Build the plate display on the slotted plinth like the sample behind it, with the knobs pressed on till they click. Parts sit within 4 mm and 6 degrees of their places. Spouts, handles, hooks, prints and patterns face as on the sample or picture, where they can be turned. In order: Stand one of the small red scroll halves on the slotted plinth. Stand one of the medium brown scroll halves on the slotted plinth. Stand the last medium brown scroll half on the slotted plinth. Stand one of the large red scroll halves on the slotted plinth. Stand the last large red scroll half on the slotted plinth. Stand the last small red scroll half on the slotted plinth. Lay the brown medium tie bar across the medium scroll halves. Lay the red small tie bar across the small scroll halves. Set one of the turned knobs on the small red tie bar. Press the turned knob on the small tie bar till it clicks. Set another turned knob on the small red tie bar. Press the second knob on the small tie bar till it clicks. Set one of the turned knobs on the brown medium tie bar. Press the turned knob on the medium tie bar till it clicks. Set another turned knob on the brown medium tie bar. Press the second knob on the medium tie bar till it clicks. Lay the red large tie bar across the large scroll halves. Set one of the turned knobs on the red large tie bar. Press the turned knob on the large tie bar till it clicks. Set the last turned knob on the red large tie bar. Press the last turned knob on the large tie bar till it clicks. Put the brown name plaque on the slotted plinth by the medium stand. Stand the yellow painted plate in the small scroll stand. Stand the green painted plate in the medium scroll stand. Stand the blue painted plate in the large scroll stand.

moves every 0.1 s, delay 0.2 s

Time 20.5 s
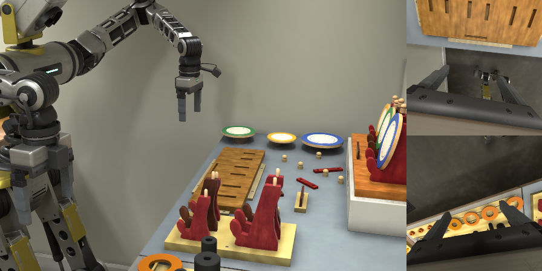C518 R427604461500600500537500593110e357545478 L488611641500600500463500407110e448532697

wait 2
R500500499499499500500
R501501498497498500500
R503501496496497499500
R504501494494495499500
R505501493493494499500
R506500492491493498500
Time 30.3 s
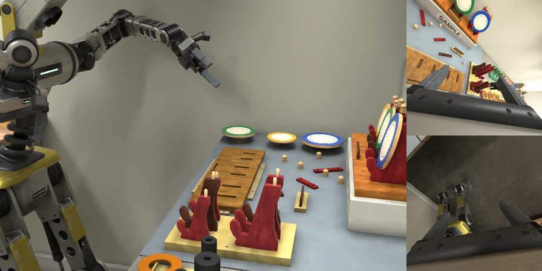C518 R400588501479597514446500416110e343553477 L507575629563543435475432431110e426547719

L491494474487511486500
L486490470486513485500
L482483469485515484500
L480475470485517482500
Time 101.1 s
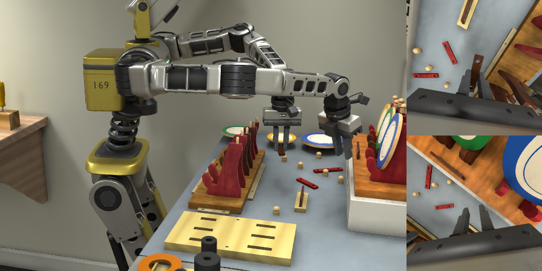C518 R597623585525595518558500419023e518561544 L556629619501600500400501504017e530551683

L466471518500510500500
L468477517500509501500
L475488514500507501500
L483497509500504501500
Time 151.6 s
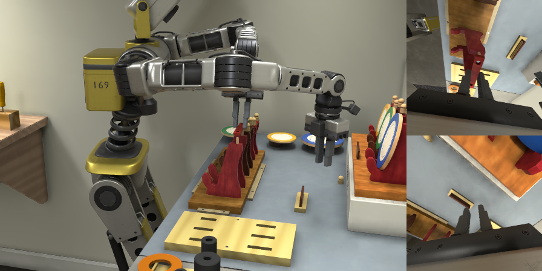C518 R579624571500600500558500419020e515556539 L524605591492595470597500475016e530551679

L500505500501500500500
L501509501
L500511500
L500510500
L500510500
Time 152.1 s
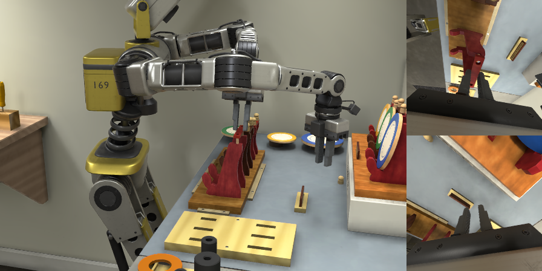C518 R579624571500600500558500419020e515556539 L524607591492595471597500475016e530551679

L500511500e500501499
L500507500
L500502500
hold
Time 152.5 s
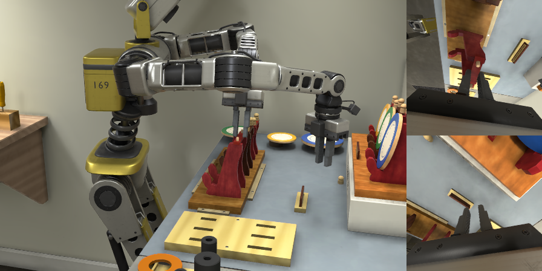C518 R579624571500600500558500419020e515556539 L524611591492595470597500475017e530553679

hold
L500502500500500500513
hold
hold
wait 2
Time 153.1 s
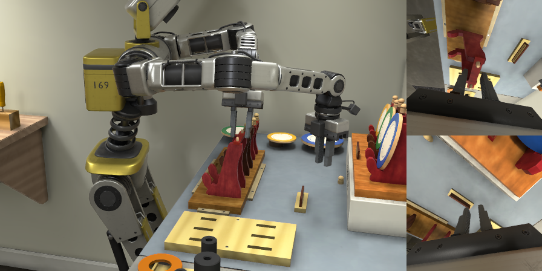C518 R579624571500600500558500419020e515556539 L524612591492595470597500475029e530553679

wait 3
R502503505500502499515 L501495502
R506507514500504497500 L501486504
R510512523500507494500 L504481509
R513515530500511491500e507500514 L508484515
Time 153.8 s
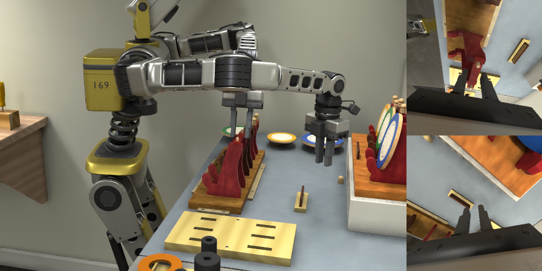C518 R579624571500600500557500418029e516556540 L524611591492595470597500475029e530553679

R514516533501513489500 L514491525
R515515534501513488500 L521497536
R514516533501514488500 L526502543
R514515534502514488500 L528506544
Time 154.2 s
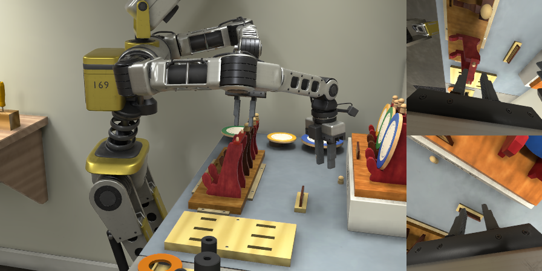C518 R584630583512599499544494411035e519557546 L527605598493595470597500475029e530550686

R514514533503513488500 L527508544
R514514532504513488500 L527511544
R514515532504514488500 L527513544
R514515533504514488500 L526515544
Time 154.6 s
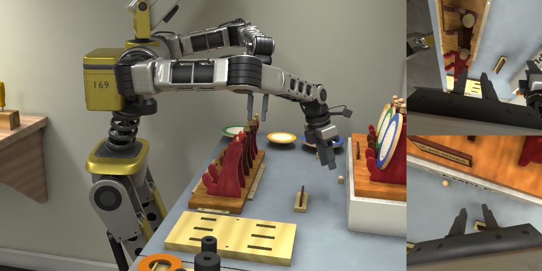C518 R590637598529596498524490403035e523560555 L539607616492595470597500475029e529553704

R514515532505513488500 L526516543
R515515530506512488500 L525517543
R514515524505509490500 L525516544e489506524
R511513516503506494500 L525515544
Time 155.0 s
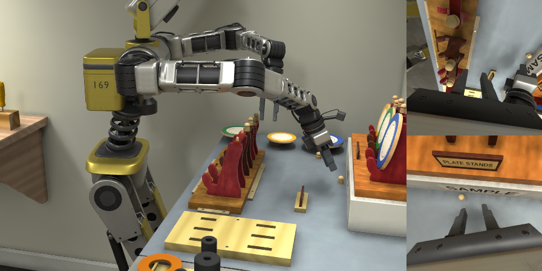C518 R597643612545589496503494400035e526565567 L550613636492595470597500475029e526559718

R508510508502503497500 L526513544
R505507503 L525514544
R503505500 L522511538
R501502500 L517508528
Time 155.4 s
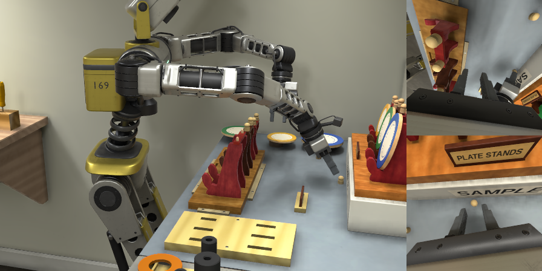C518 R601649620554584496493500400035e527571575 L561620655492595470597500475029e521562728

L511504517
L504502507
hold
L500500500
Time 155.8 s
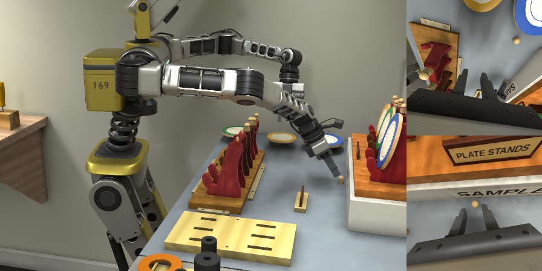C518 R602650620554584496493500400035e526572576 L568623668492595470597500475029e519565732

hold
hold
R505506499500501500500
R510513498
R511517498
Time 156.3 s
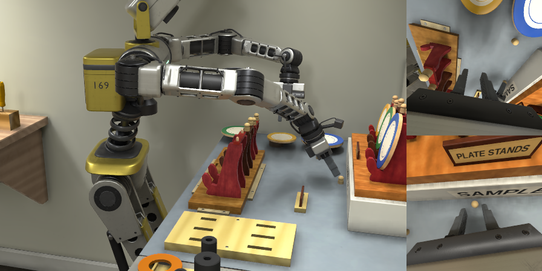C518 R602650620554584496493500400035e526572576 L568623668492595470597500475029e518565732

R510515498
R505509500500500499500
hold
hold
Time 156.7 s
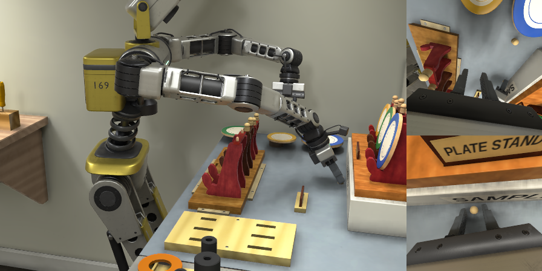C518 R607656619554584496492500400035e526579581 L569623668492595470597500475029e518565732

R501500499500500500465
R501500499
hold
hold
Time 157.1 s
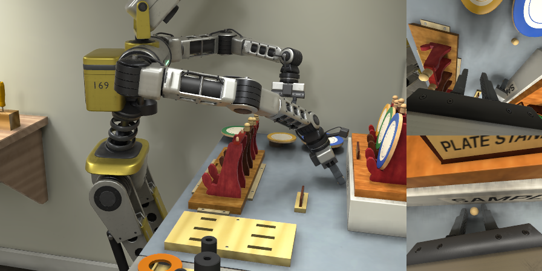C518 R607657619555584496492500400017e525580581 L568623668492595470597500475029e518565732

R499498500
R498491500500501500500
R494481499500503501500
R483471497500507502500
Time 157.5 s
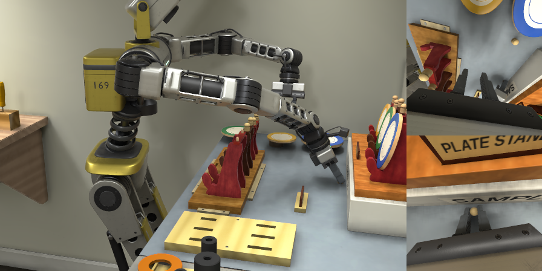C518 R607656619554584496492500400016e525579581 L568623668492595470597500475029e518565732

R472464495501512503500e502461480
R464462493501515503500e500458482
R460464492500516503500
R458467491500517503500
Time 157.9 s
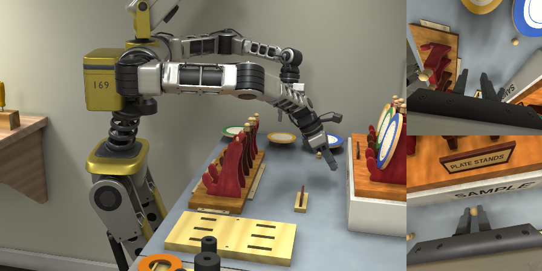C518 R598643617552585490479501402016e527568575 L568623668492595470597500475029e518565732

R457467490500518502500
R455469489500518502500
R453471488500517502500
R453473487500517502500
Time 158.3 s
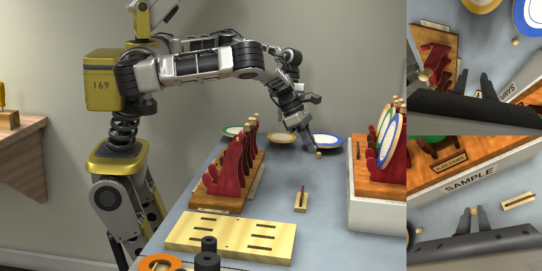C518 R580628613545586478456501410016e525553568 L568623668492595470597500475029e518565732

R453473487499518501500
R452474487498518501500e490476493
R452473487498517500500e489475493
R453473487498517500500e489478493
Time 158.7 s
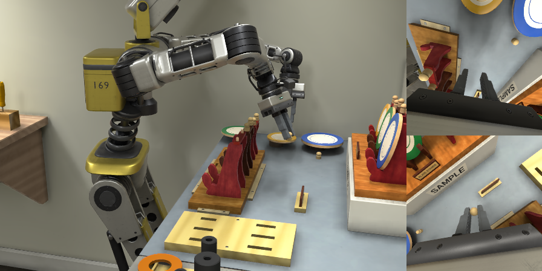C518 R560616608538587468435500424016e521543562 L568623668492595470597500475029e518565732

R453474486498518499500e489480494
R454476487498517499500e489481496
R458479488498515499500e489483497
R467487491498512500500
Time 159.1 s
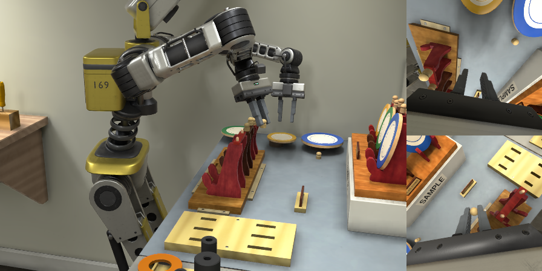C518 R540605602530585457418500443016e516533559 L568623668492595470597500475029e518565732

R478495493498509500500
R488501497499505500500
R494503499
R498503500
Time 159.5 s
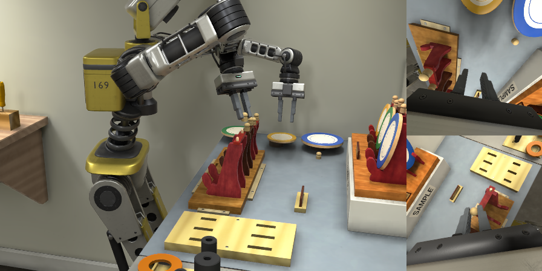C518 R527600598524584451410500456016e513528558 L568623668492595470597500475029e518565732

hold
hold
hold
hold
R500505500
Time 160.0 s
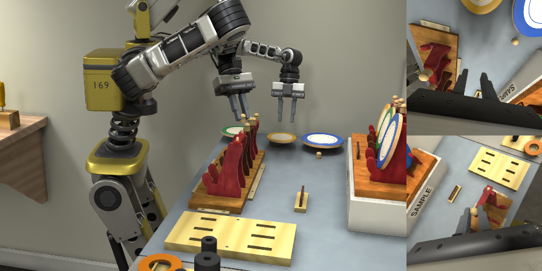C518 R527601598523584451410500457016e513528558 L568623668492595470597500475029e518565732

R500509500
R500511501
R500510501
R500508500
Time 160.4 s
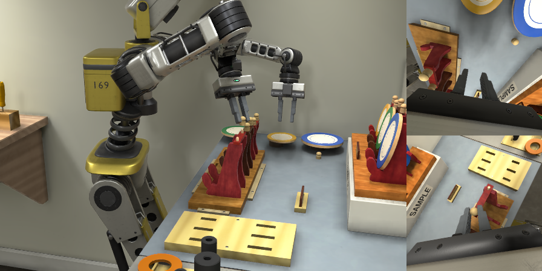C518 R527603598524584451410500457016e514529559 L568623668492595470597500475029e518565732

R500507500
R500508500
R500509499
hold
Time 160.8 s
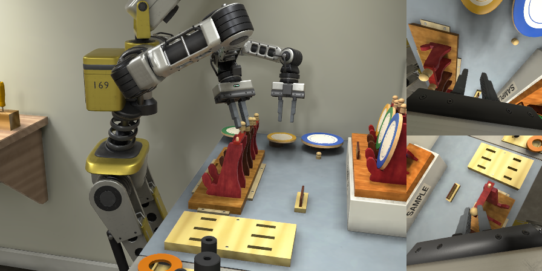C518 R527607599524584451410500457016e515531560 L568623668492595470597500475029e518565732

hold
R500502500
hold
R500502500500501500513
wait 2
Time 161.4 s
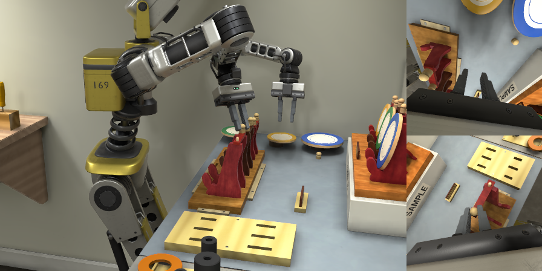C518 R527608598524584451410500457016e516532560 L568623668492595470597500475029e518565732

hold
R499498501
R498491504
R496485508
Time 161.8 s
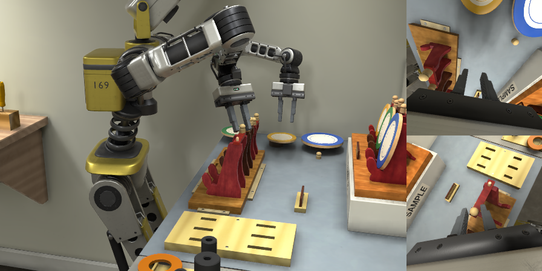C518 R527609598523584451409500458029e516532560 L568623668492595470597500475029e518565732

R497486507503500502500
R498491504508499504500
R500496500512500506500
R501499498514500506500
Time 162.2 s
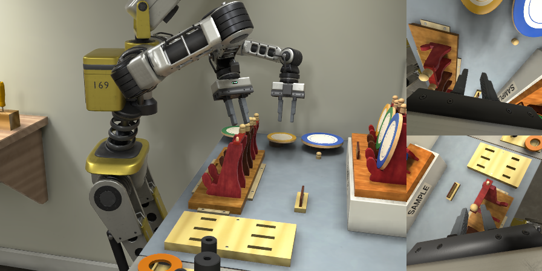C518 R525604601523585452409500457029e515530561 L568623668492595470597500475029e518565732

R501500498516500507500
R501500497516500508500
R502500497516500507500
R502500497515500507500
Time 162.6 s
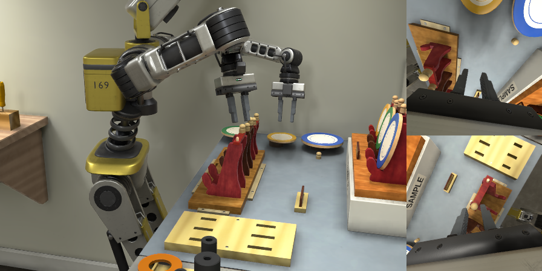C518 R526603601514594470410500457029e512533547 L568623668492595470597500475029e518565732

R501499498514500507500
R501499498513500506500
R500499499508500504500
R500500500503500501500
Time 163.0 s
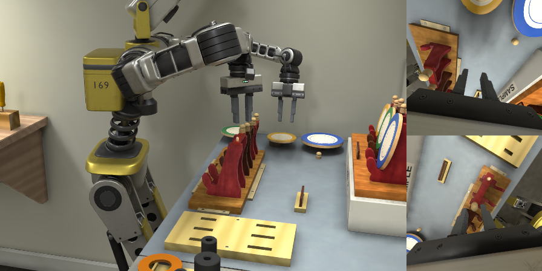C518 R526603599503600493410500457029e506540534 L568623668492595470597500475029e518565732

hold
R500500500500500500471
hold
hold
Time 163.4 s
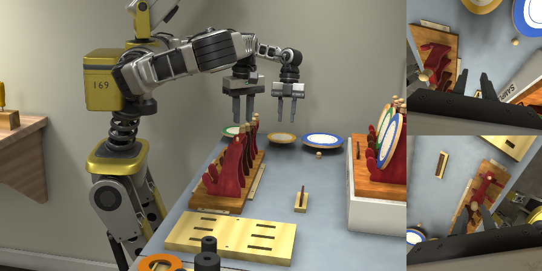C518 R526603599500600500410500457029e504542530 L568623668492595470597500475029e518565732

hold
R500501500
R500505500
R499510500
R498512499499500501500
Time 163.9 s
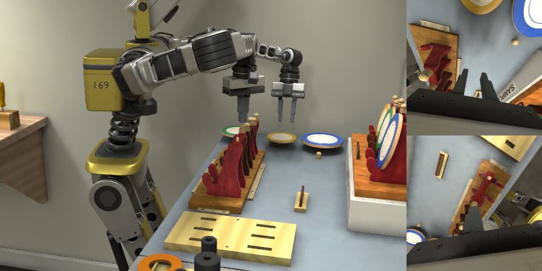C518 R526603599500600500410500457000e504542530 L568623668492595470597500475029e518565732

R497515498499500502500
R497518498
R497521497e502505500
R497521497499500503500
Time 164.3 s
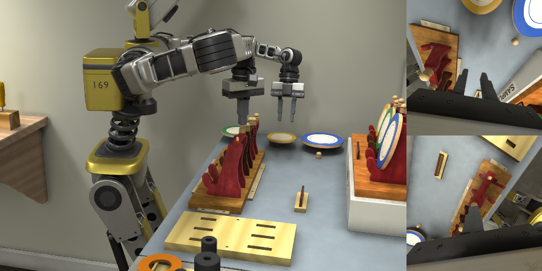C518 R526605599500600500410500457000e505543530 L568623668492595470597500475029e518565732

hold
hold
R498512498499500502500 L509506500502502498506
R499504499500500501500 L517513501504506495500
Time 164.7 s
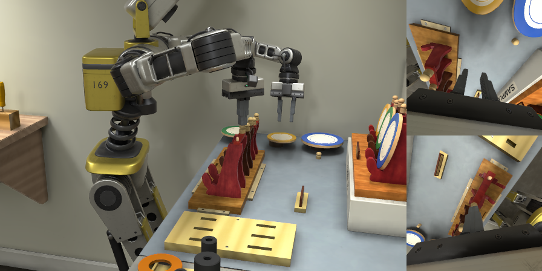C518 R526605599501600500410501457000e505542530 L568623668492595470597500475029e518565732

R500496500 L520516501507509493500
R501490500500500501520 L519514503508511491500
R505489497500500500500 L518513503509512491500
R512494492 L518514504510513491500
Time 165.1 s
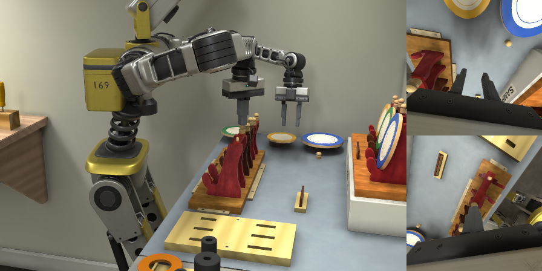C518 R526604599500600500410500457000e504542530 L574628669496597476594496467035e521566728

R522505483 L518514503510513491500
R530516477 L518514503510512492500
R535522473 L518514503511512493500
R537524472 L518514503511513493500
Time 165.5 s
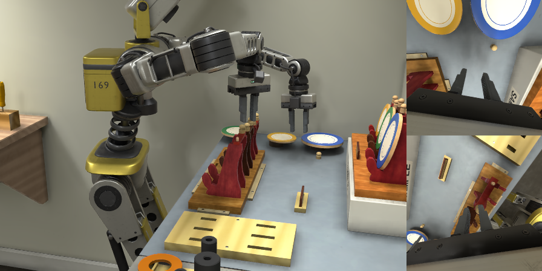C518 R531602595500600500410500457020e503543529 L582634670506599490585490449035e524567722

R537525472 L518513502511513493500
R537525473 L518513503511513494500
R536525474 L518515503512512495500
R535524476e507509505 L518516504511511495500
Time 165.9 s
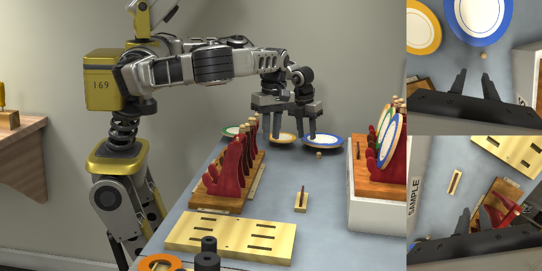C518 R547612584499600500410499457020e504550526 L589640672516599504573491432035e527568715

R529519481 L514516503508509496500
R520513487 L510514503505505498500
R510506493 L505510502503502499500
L502506501
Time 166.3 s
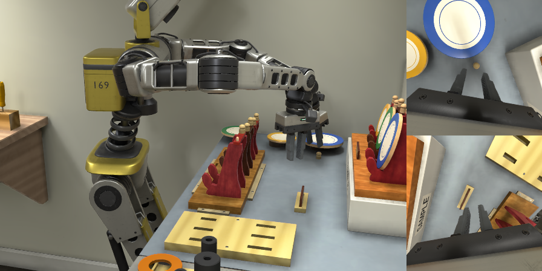C518 R561622573499600500410499457020e507555528 L597646673524596516560498420035e530571707

L501503501
hold
hold
hold
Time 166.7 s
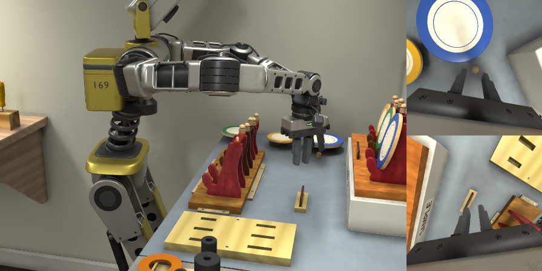C518 R564624571500600500410500457020e507556529 L598649674525595518559500419035e530573705

hold
L503507500
L506514501
L506518501
L505517502
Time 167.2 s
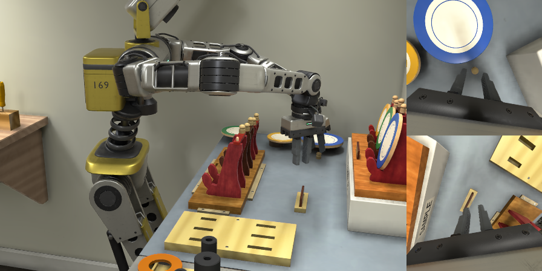C518 R564624572500600500410500457020e507556529 L599651674525595518559500419035e530574704

L502511502
hold
hold
L500500500500500500465
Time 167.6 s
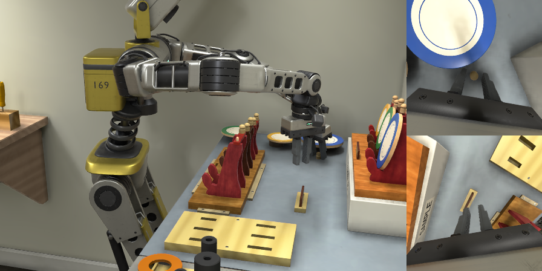C518 R564624572500600500410500457020e507555529 L601657675525595518559500419035e530579701

hold
hold
hold
L500499500
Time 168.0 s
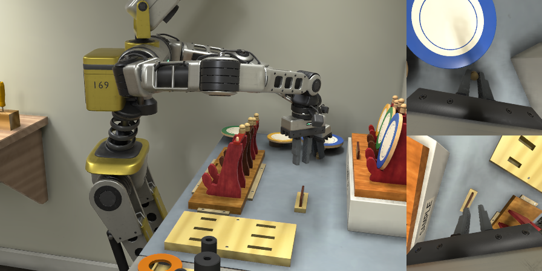C518 R564624572500600500410500457020e507556529 L601657675525595518559500419017e530579701

L499494498500501500500
L496487495500503500500
L487481485500507501500
L478477474500511502500
L471477467500515503500
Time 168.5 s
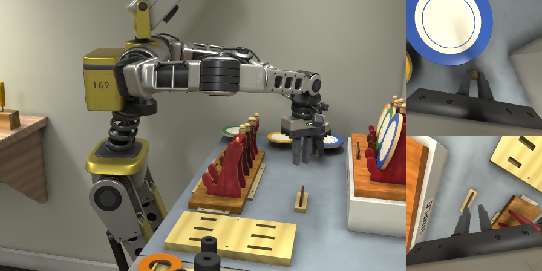C518 R564624572500600500410500457020e507556529 L599653673526595517556500417017e530577702

L468478463499517503500
L467478462499517503500e501481501
L467478462499517503500
R500500500 L467478462500517502500
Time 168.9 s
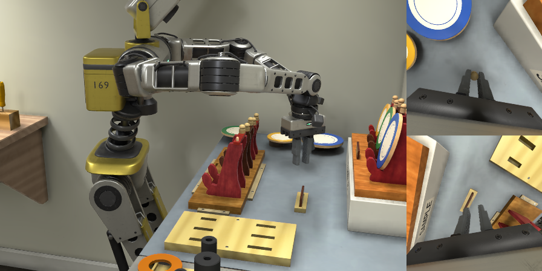C518 R564624572500600500410500457020e507556529 L587643658526596511536501407017e530569706

L467478462499517502500
L467478462499517502500
L467478462499517501500
L468477462499518500500
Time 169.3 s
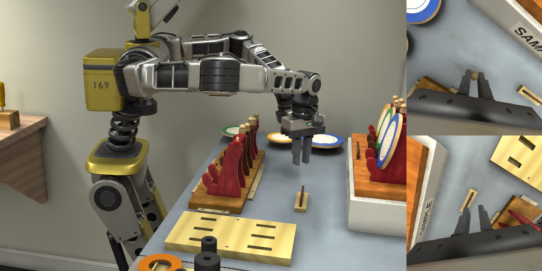C518 R564624572500600500410500457020e507556529 L573633642525597503511501401017e530562704

L467478463499518500500
L467477463500517500500
L467477462500516500500
L468477462499516500500
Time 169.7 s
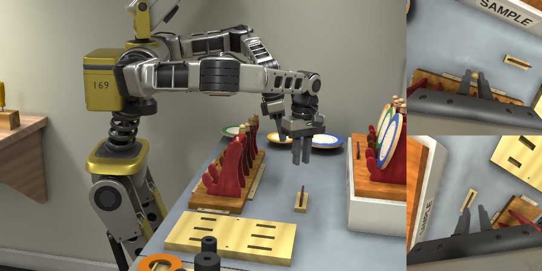C518 R564624572500600500410500457020e507556529 L558624625524597496484500401017e531557698

L468478462499516500500
L468477462499515499500
L468477462499515499500
L468478462499515498500
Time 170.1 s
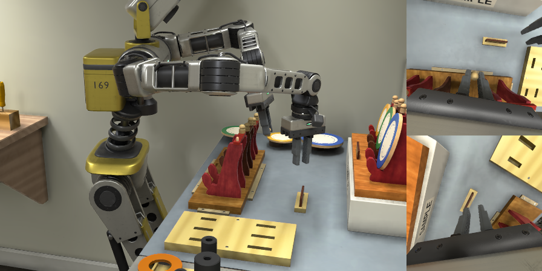C518 R564624572500600500410500457020e507556529 L545614609523597489461499408017e531552687

L468479462499515498500
L469480463499515498500
L472484466499514498500
L479491475499510499500
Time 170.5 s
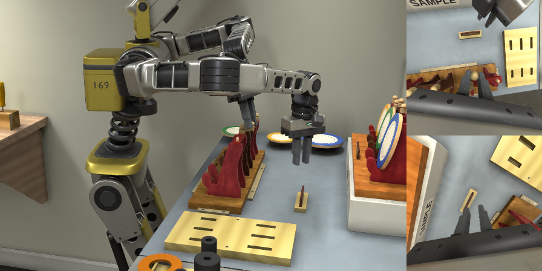C518 R564624572500600500410500457020e507556529 L531604592523596483441500419017e528547674

L485496483499507499500
L492501491
L496503495499502500500
hold
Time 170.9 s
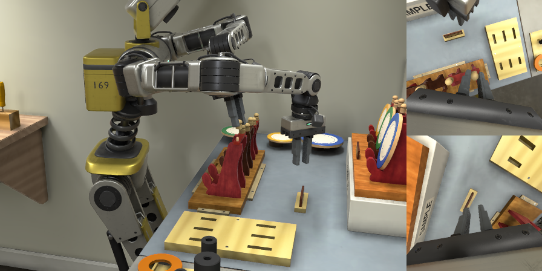C518 R564624572500600500410500457020e507556529 L522600582522595479431500428017e525545665

L500501500
hold
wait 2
L500505500
L501509500
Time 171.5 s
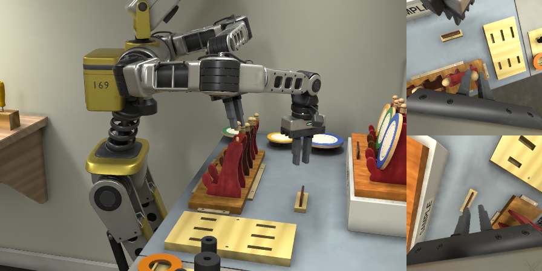C518 R564624572500600500410500457020e507556529 L522601581522595478430500429017e525546664

L501511500
L500510500500500499500
L500508500
L500507500
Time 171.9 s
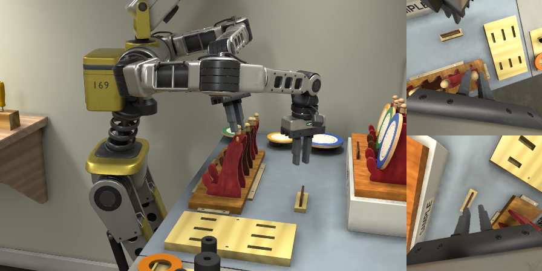C518 R564624572500600500410500457020e507556529 L522604581522595478430500429017e525548664

L500508500
L500508500
L500505500
hold
